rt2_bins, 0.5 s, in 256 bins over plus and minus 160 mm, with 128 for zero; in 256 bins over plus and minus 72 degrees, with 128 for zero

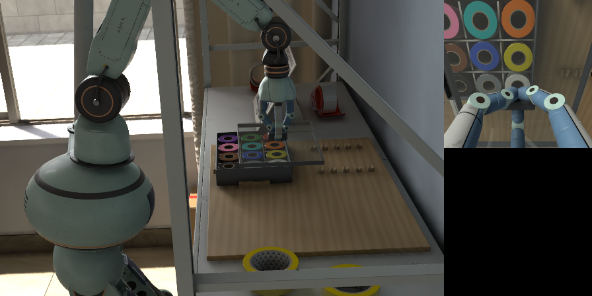R 396 -116 126, -1 -1 -100, 76 -65 0, 8, tips 0 -6 146, 5 3 146, -21 12 146. Base. Camera -1 -1599 736, 15 91 -39, 98 -19 -5

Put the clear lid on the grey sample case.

0 97 188 113 128 129 128 255 128 128 128 128 128 128 128 128 128 128 128 128
